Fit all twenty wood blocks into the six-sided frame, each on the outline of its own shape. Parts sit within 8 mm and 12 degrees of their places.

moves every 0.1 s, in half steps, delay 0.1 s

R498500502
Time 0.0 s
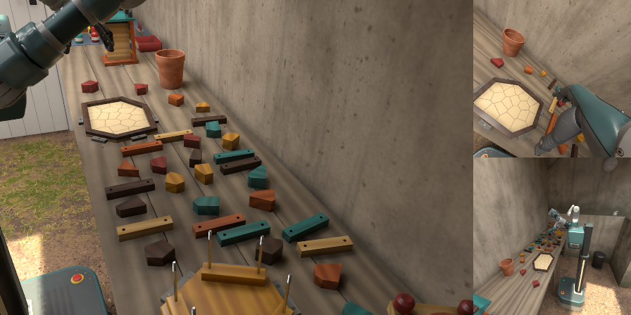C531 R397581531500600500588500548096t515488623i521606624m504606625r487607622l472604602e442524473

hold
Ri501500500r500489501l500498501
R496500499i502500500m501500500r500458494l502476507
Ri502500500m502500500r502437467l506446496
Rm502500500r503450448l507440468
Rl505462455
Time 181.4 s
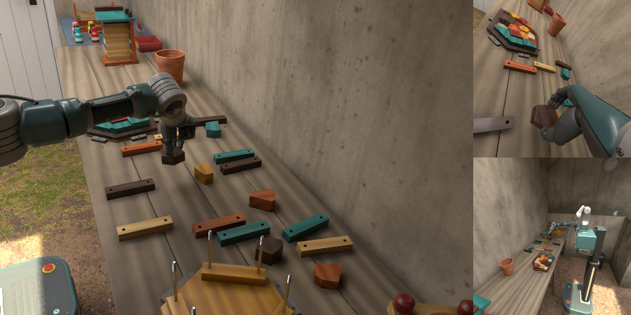C531 R463626473499600499513501599046t515515624i524577625m506576625r490542556l478542551e406572395

R463500621500510500500e542500547
R457500620500512498500e542496549
R451500619500512500500
R447502618500510500500
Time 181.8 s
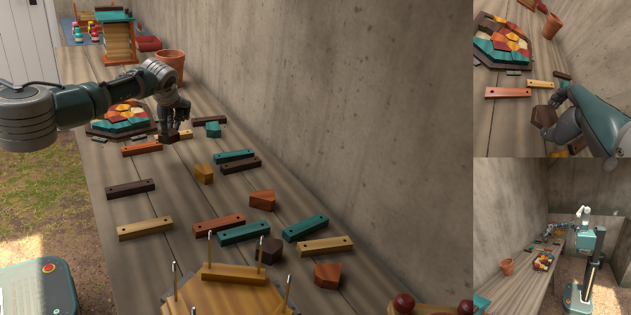C531 R456626499499600499521501598046t515515624i524577625m506576625r490542556l478542551e415571407

R443504618502510500500
R440506615502510500500
R434506614500510500500e539496585
R432508613500510500500e538494593
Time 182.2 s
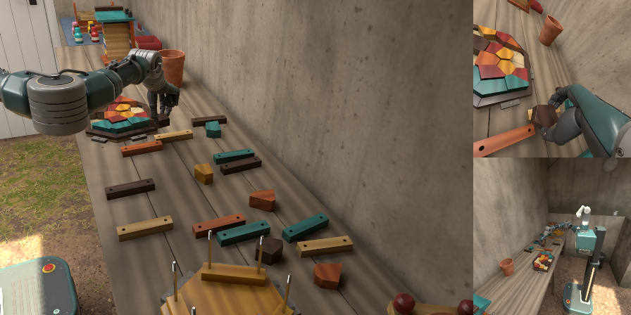C531 R445627523499600499528501596046t515515624i524577625m506576625r490542556l478542551e424571423

R428508613500510500500
R429508609500512500500
R429508605502512498500
R439510588502510498500
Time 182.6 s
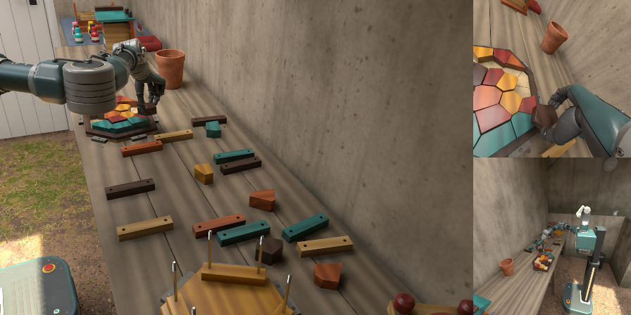C531 R431629547499600499535501594046t515515624i524577625m506576625r490542556l478542551e430572446

R451512568500508500500e504508574
R470512541e501504547
R484510521500502500500e500506522
Re500504508
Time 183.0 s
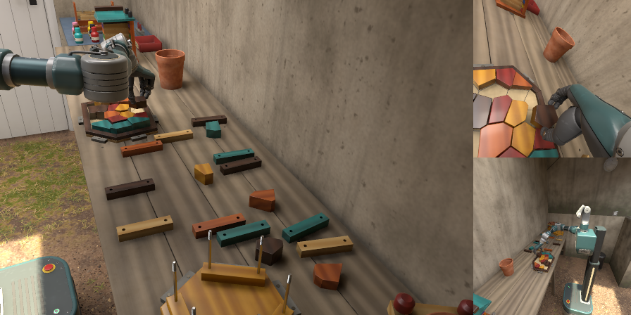C531 R422632560499600499539501592046t515515624i524577625m506576625r490542556l478542551e431574457

R496500501
hold
R498496502
hold
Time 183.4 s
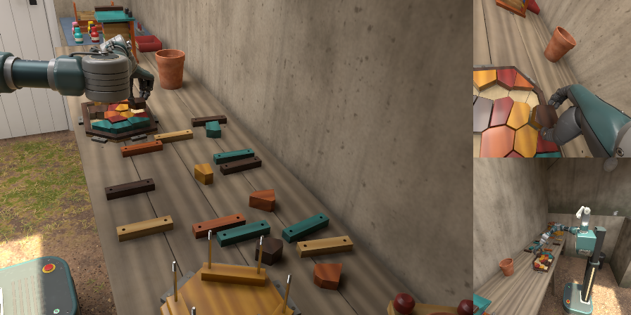C531 R422632560499600499540501592046t515515624i524577625m506576625r490542556l478542551e431573457

hold
hold
R498502502
hold
hold
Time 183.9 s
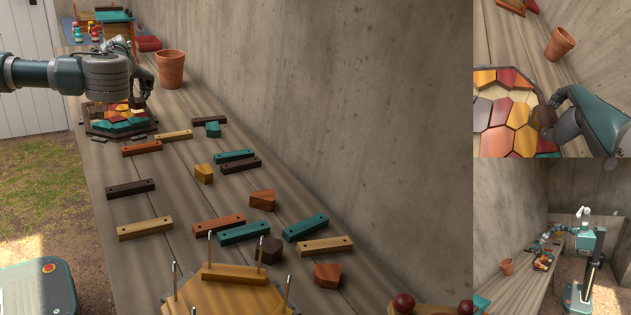C531 R422632560499600499540501592046t515515624i524577625m506576625r490542556l478542551e431574458

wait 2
R498502502500502500500
R498504502
R498508502
R498508500
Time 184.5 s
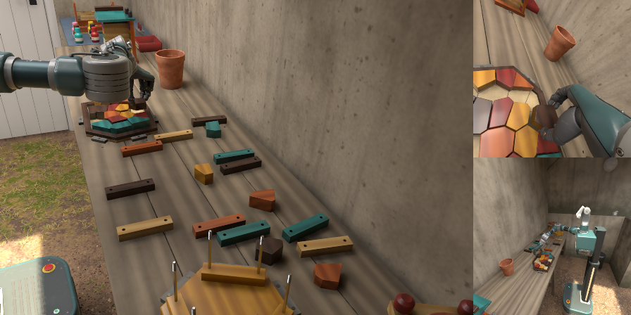C531 R422633560499600499540501591046t515515624i524577625m506576625r490542556l478542551e431574458

R498508500
R498508500
R498508502
R496508501
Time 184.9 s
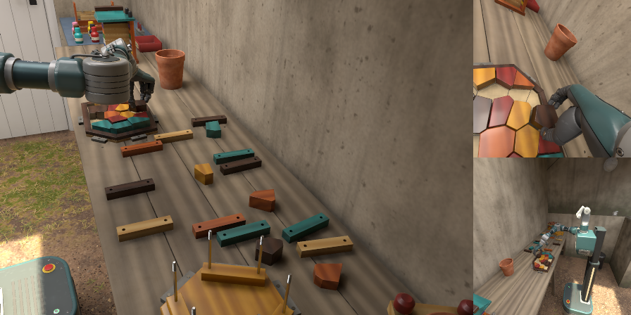C531 R422635560499600499540501591046t515515624i524577625m506576625r490542556l478542551e431575458

R496508499
R496508497
R496508497
R496508499
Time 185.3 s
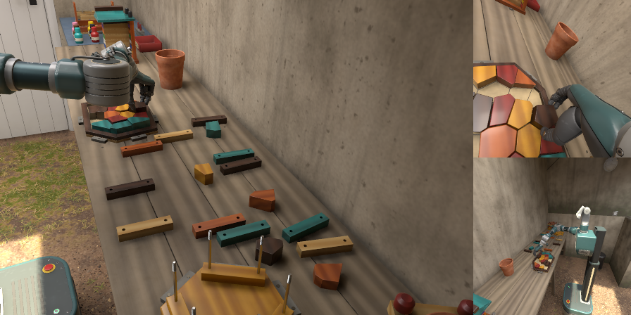C531 R422637560499600499540501591046t515515624i524577625m506576625r490542556l478542551e431576457

R496508499
R496508499
R496506499
hold
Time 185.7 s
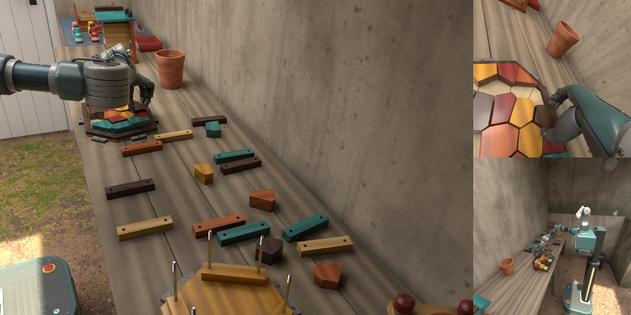C531 R422639560499600499540501592046t515515624i524577625m506576625r490542556l478542551e431577457

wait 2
Rt501505500i500497500m500498500
Rt500499500i500499500m500499500
Ri500501500m500501500
Rt500499500i500502500m500502500
Rt500499500i500503500m500503500
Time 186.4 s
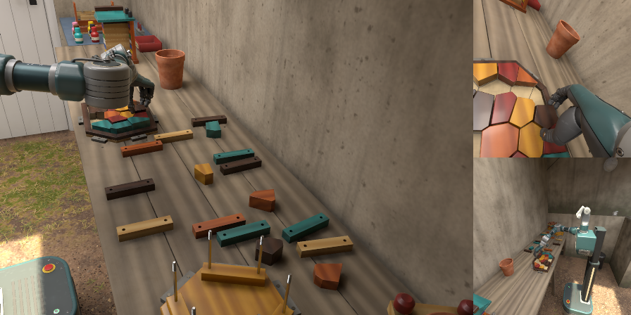C531 R422639559499600499540501591050t515513625i524578626m506578625r490542556l478542551e431578457

Rt500497500i500503500m500503500
Rt500498500i500503500m500503500r500499502l500499502
Rt500499500r500499504l500499503
Rl501498505
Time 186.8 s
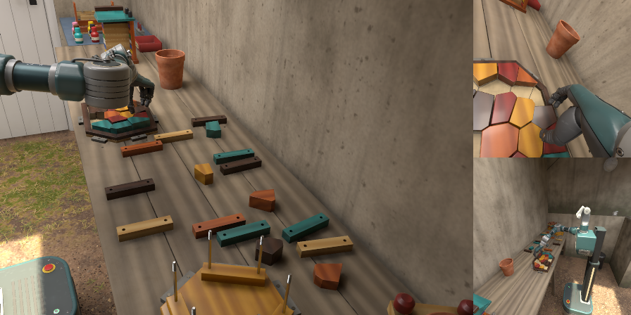C531 R422639559499600499540501591055t515511625i524581626m506581625r490541558l478541553e431578457

Rr500499506l500499503
Rt500501500l501498504
Rr500499505
Rr500500502l501499503
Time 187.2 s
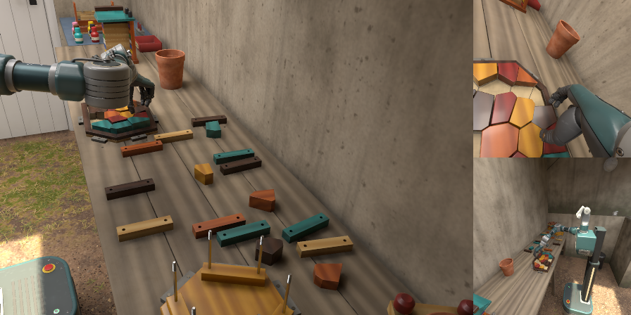C531 R422639559499600499540501591055t515512625i524582626m506582625r490540564l479539558e431578457

R498494502t500497500i499503500m500504500r500500502
R496482501
R496466499500504500500i500503500
R498458500500508502500
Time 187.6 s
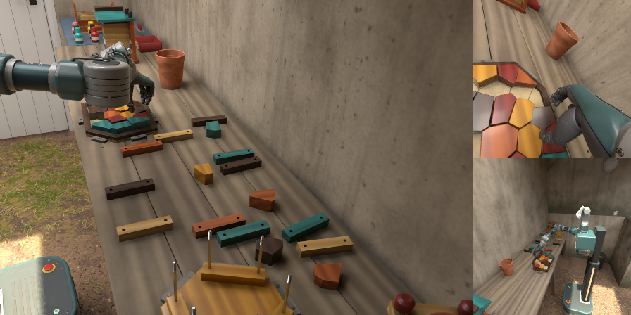C531 R422637559499600499541501591060t515509625i523584626m506585625r490540566l479539559e431577457

R500462502497520507500
R501478504493534515500e500480522
R503490505488544520500
R504496503484550521500
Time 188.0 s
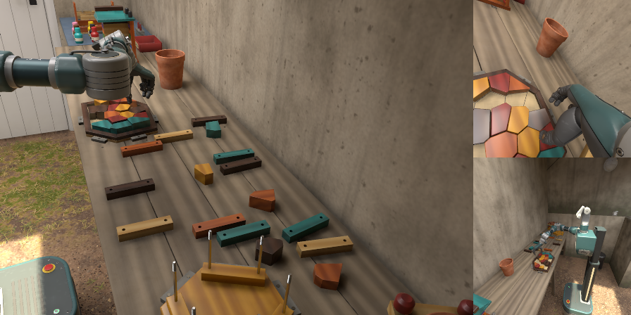C531 R422630560489599496560510580061t515509625i524585626m506585625r490540566l479539559e431572461

R504498503479552523500
R504500503478552522500
R504502503476548520500
R502506502479542514500
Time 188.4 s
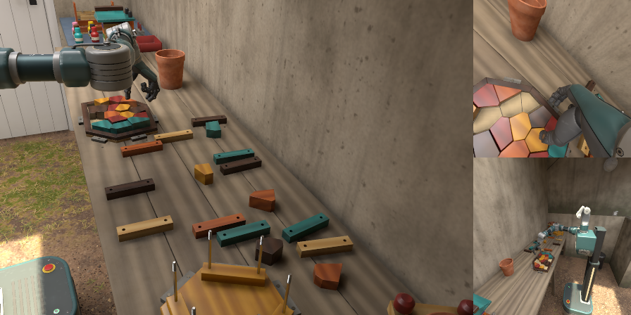C531 R423630560470595488581532549061t515509625i524585626m506585625r490540566l479539559e429571471

R500508502484530509500
R498510502489518504500
R498506502494508501500
hold
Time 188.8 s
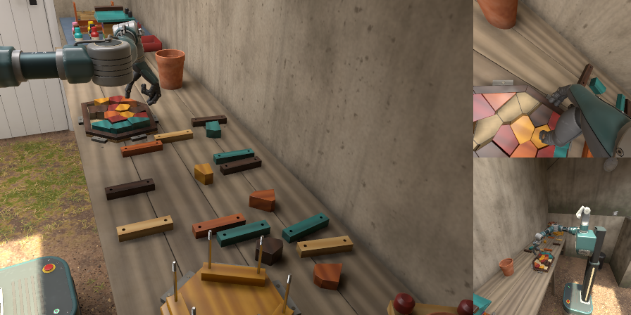C531 R423632560464592485586539533061t515509625i524585626m506585625r490540566l479539559e428571475

R498500502500500500500
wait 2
R498504500e500498502
R498510500
R498516500
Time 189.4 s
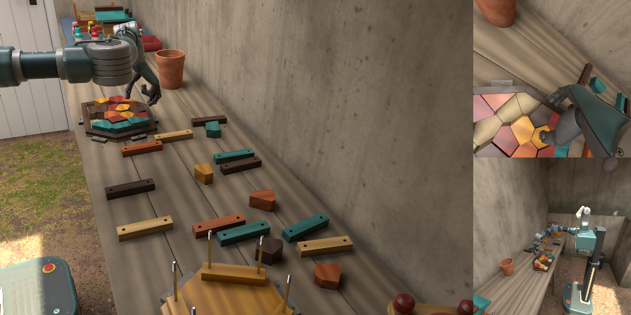C531 R423633560464592485586539533061t515509625i524585626m506585625r490540566l479539559e428571476

R496524499
R498526502
R498524502
R498518502
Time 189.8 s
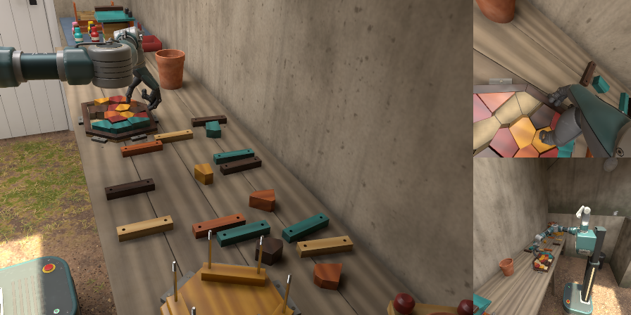C531 R423637560463592485586539533061t515509625i524585626m506585625r490540566l479539559e428574476

R496512499
R496506499
R494502499
R492500499
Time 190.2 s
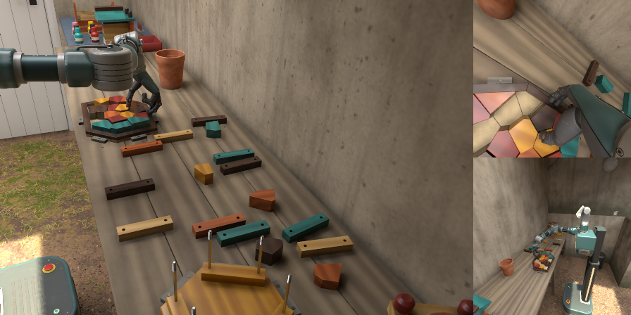C531 R423640560464592485586539533061t515509625i524585626m506585625r490540566l479539559e428575476

R490500498
R490500498
R490498498
R492498499
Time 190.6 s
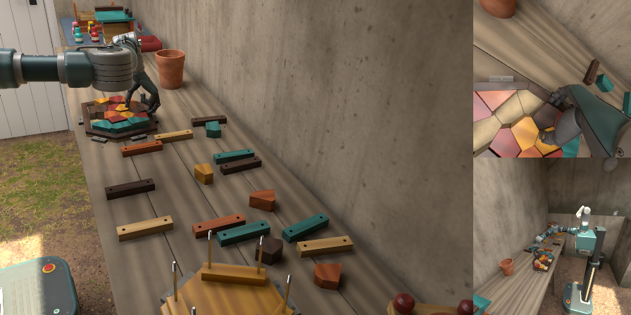C531 R421640559464592485586539533061t515509625i524585626m506585625r490540566l479539559e428575476

R494498499
hold
hold
Rm500499500
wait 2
R500496502
R502492502
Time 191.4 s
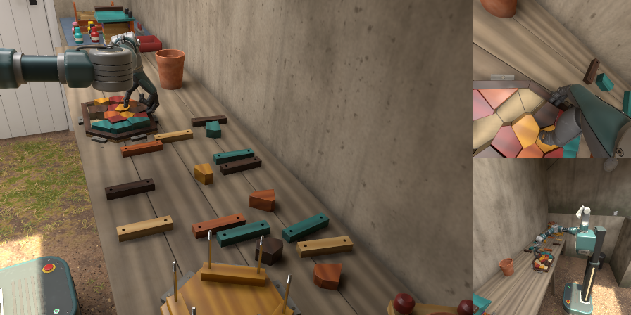C531 R421640559464592485586539533062t515509625i524586626m506586625r490540566l479539559e428575476

R504480503
R502468502
R500464502
R498470502
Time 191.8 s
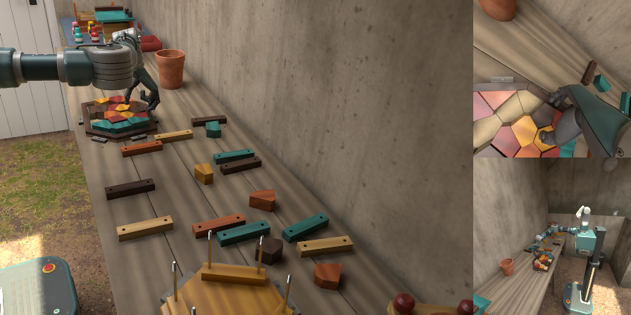C531 R422636559463592485586539533062t515509625i524585626m506585625r490540566l479539559e428573476

R498482500
hold
hold
hold
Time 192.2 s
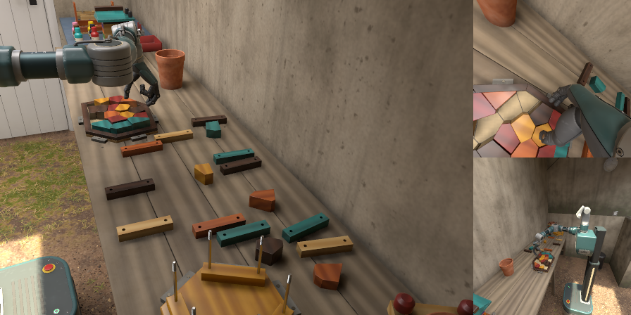C531 R422632559464592485586539533062t515509625i524585626m506585625r490540566l479539559e428571476

R496504501
R496510501
R496518501e500502500
R496522499
R494524499
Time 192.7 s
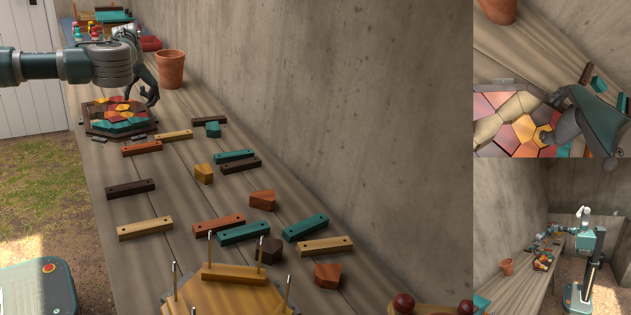C531 R422634559463592485586539533062t515509625i524585626m506585625r490540566l479539559e428572476

R494524499
R496520501
R498514502
R496506499
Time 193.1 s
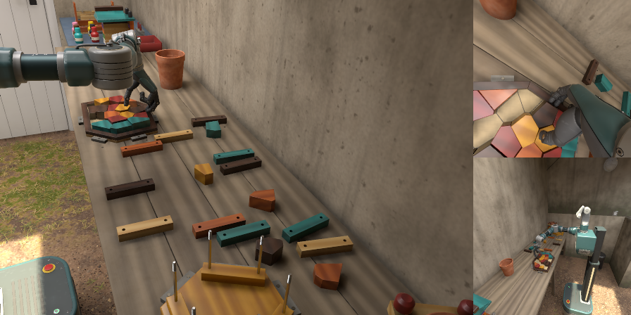C531 R421639559463592485586539533062t515509625i524585626m506585625r490540566l479539559e428575476

R494502499
R492500499
R492500499
R492498499
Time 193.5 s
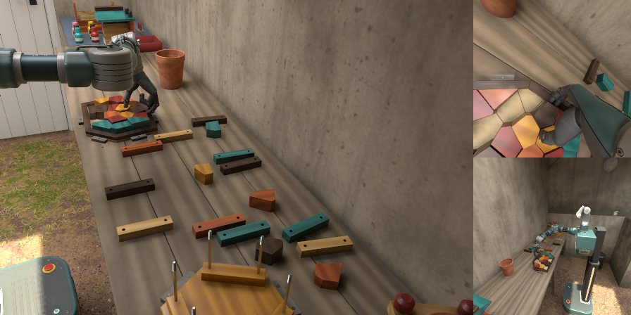C531 R421640559464592485586539533062t515509625i524585626m506585625r490540566l479539559e428575476

hold
hold
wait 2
R500496502
R502492502
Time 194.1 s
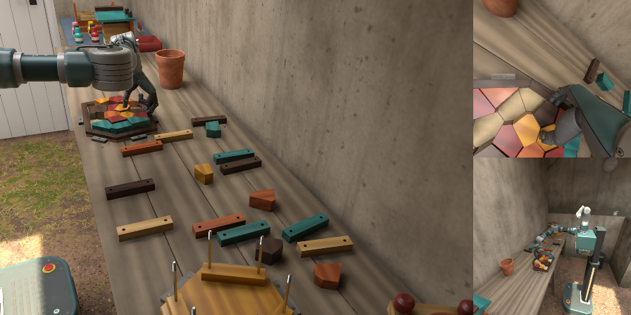C531 R420640559464592485586539533062t515509625i524585626m506585625r490540566l479539559e428575476

R504480503
R504468503
R502464502
R498470502
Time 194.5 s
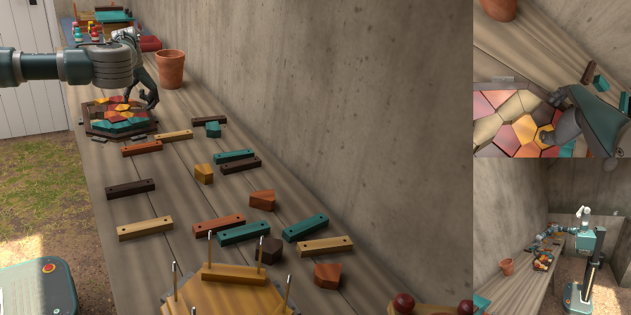C531 R421635559464592485586539533062t515509625i524585626m506585625r490540566l479539559e428573476

R496482499
hold
hold
hold
R498500502 B503497500
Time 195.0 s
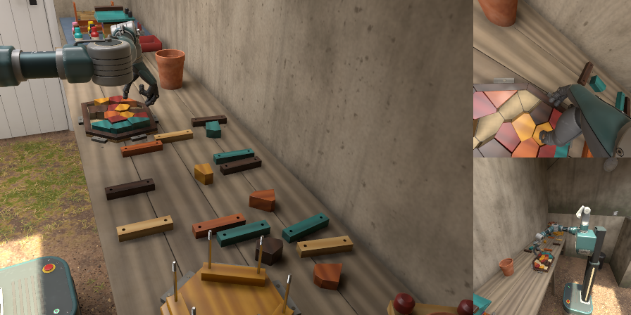C531 R421632559464592485586539533062t515509625i524585626m506585625r490540566l479539559e428571476

B511489500
B521477500
B531465500
B537459500
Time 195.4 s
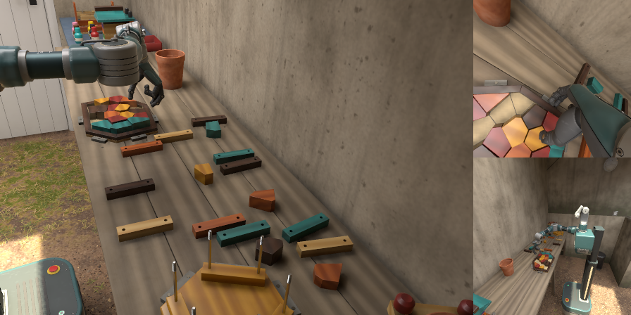C531 R431632556464592485586539533062t515509625i524585626m506585625r490540566l479539559e439571472

B538458500
B533463500
B525472500
B514484500
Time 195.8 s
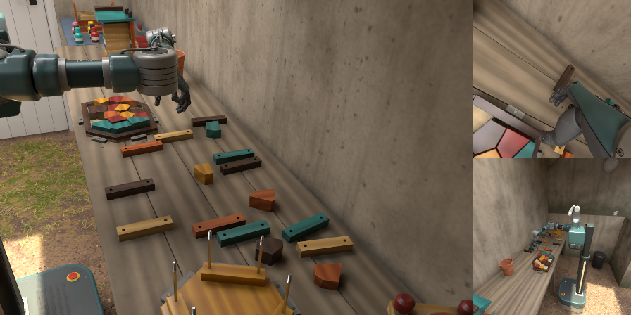C531 R452632549463592485586540533062t515509625i524585626m506585625r490540566l479539559e456571466

hold
hold
hold
hold
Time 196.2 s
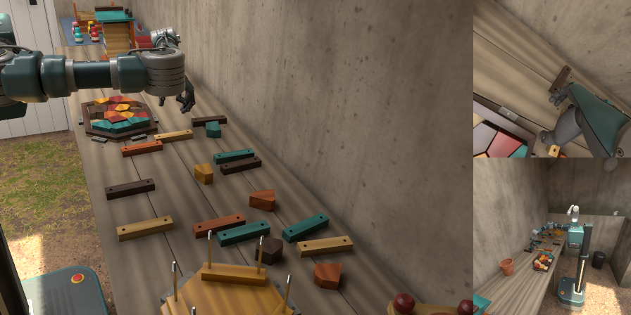C531 R452632548464592485586539533062t515509625i524585626m506585625r490540566l479539559e460571465

hold
hold
hold
hold
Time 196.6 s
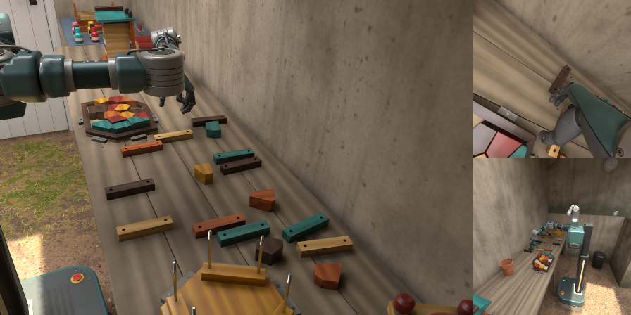C531 R454632548463592485586539533062t515509625i524585626m506585625r490540566l479539559e460571464

hold
R501500496t500494500i500505500m500506500
R507500487t500490500i500509500m500510500
R518498467500504498500
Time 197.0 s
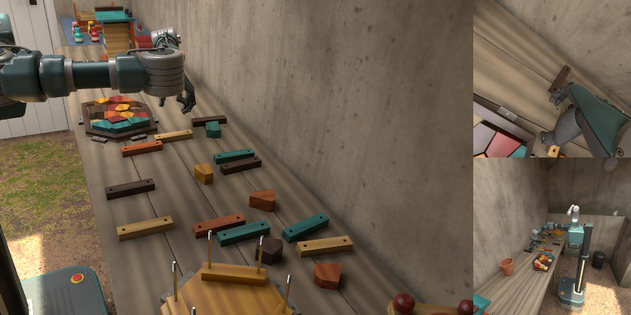C531 R454632547464592485586539533072t515504625i524590626m506590626r490540566l479539559e461571463

R531494445499506496500
R547492421499506494500
R559490403500506492500e508486402
R565490392500508490500
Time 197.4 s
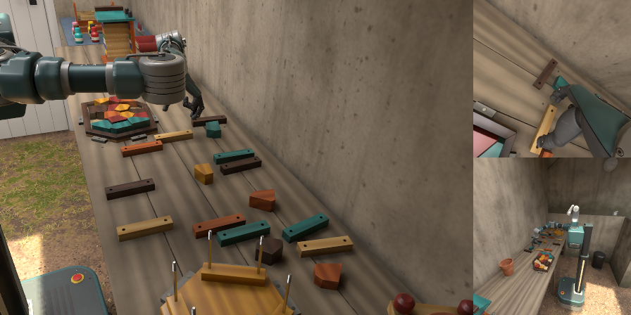C531 R462631534466593486588537529081t515499625i524594626m506595625r490540566l479539559e463571453

R565488390500508492500
R565490390500508492500
R567490391500508492500
R565492390500508492500e476498402
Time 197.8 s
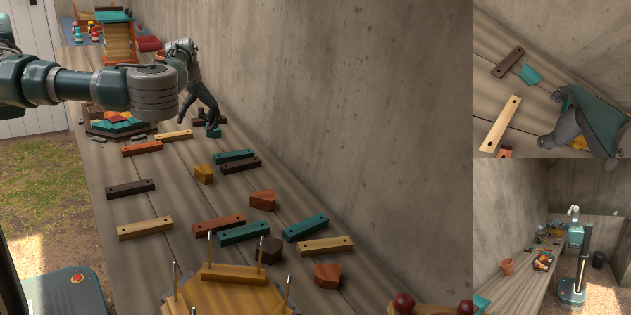C531 R479629508472595489592530524081t515499625i524594626m506595625r490540566l479539559e461569424

R565494390500508492500e471494407
R565494390500508490500e467498414
R567494391500508492500e464502420
R565496390500508492500e461508424
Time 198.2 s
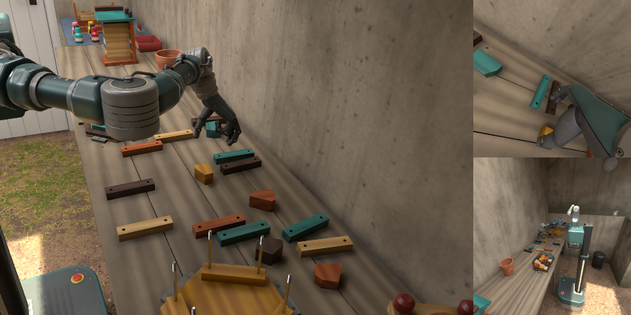C531 R493628484477597490595524518081t515499625i524594626m506595625r490540566l479539559e454569406

R565496390501508492500e460506431
R565498390502508490500e461506438
R567498391502508490500e463506448
R565500390500508492500e466506455
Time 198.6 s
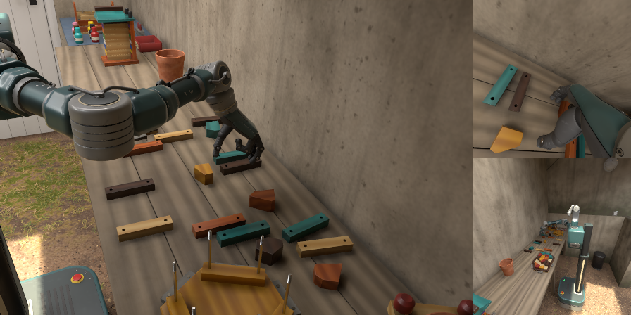C531 R508628461482598493597519513081t515499625i524594626m506595625r490540566l479539559e445570392

R565500390500508492500e470506464
R565502390502508490500e473506469
R565502390502508490500e478504476
R565504390501508492500e485504485
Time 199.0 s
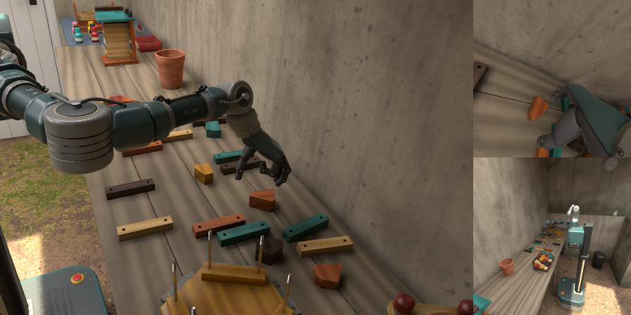C531 R522629437487599495599513507081t515499625i524594626m506595625r490540566l479539559e440571386

R565504390501508492500e493504493
R565506390502510490500e498504500
R565506390502510490500
R565506390502508490500
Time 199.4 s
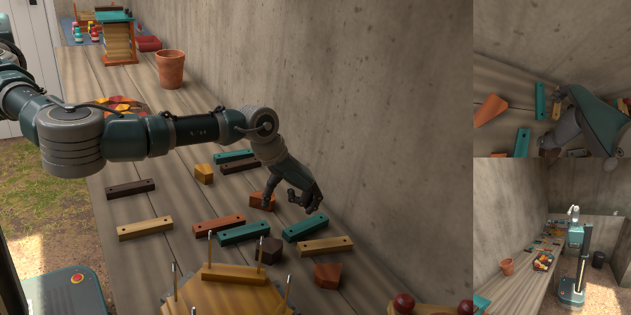C531 R537630414492600497600508501081t515499625i524594626m506595625r490540566l479539559e439572385

R563506394502508490500
R557506403501508492500
R550510418501508494500
R535516442501506494500
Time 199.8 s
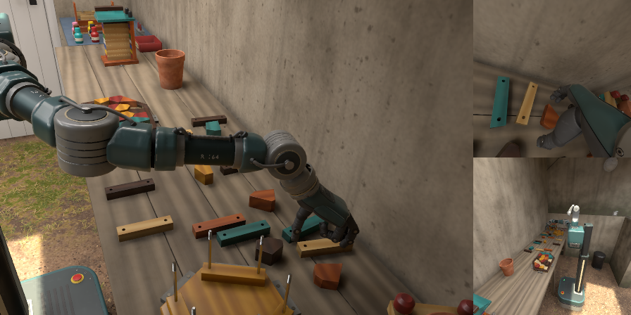C531 R550632392497600499600503496081t515499625i524594626m506595625r490540566l479539559e445574392

R518520467
R507518487499502496500
R498514498
hold
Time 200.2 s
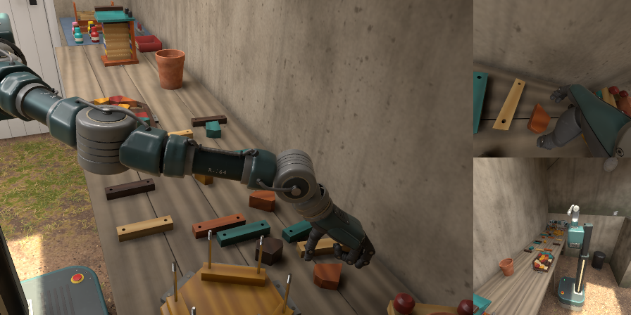C531 R554636387499600499600501494081t515499625i524594626m506595625r490540566l479539559e448577396

R495500503
hold
hold
hold
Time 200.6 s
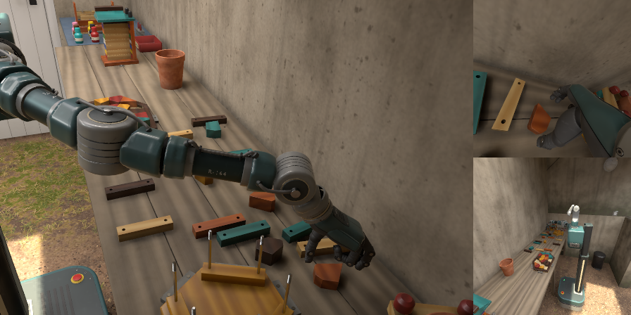C531 R554637387499600499600501494081t515499625i524594626m506595625r490540566l479539559e448577396

R493498503
R493502503t500504500i500496500m500495500
R493510505
R493520507t500504500i500496500m500495500
R492528509502500502500t500504500i500496500m500495500
R491530506t500504500i500496500m500495500
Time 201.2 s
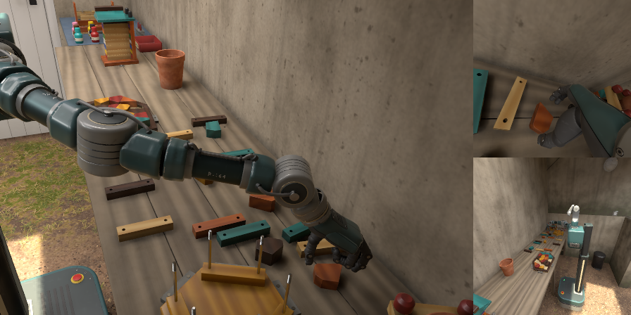C531 R553640388499600499600501494072t515503625i524590626m506589625r490540566l479539559e448579397

R493526505500500500500t500504500i500496500m500495500
R493516503t500504500i500496500m500495500
Rt500504500i500496500m500495500
Rt500504500i500495500m500495500
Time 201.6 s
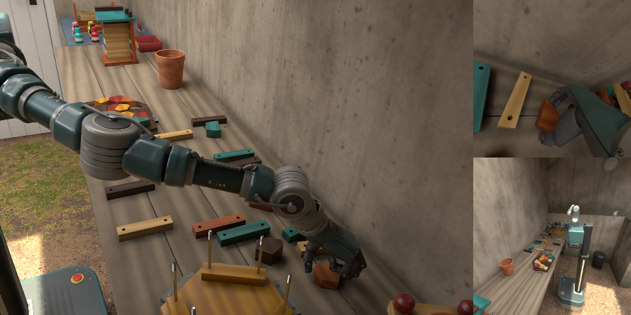C531 R553645388498600499600501494061t515508625i524585626m506583626r490540566l479539559e448581397

Rt500504500i500495500m500495500
Rt500504500i500495500m500495500
Rt500504500i500495500m500495500
Rt500499500i500499500m500495500
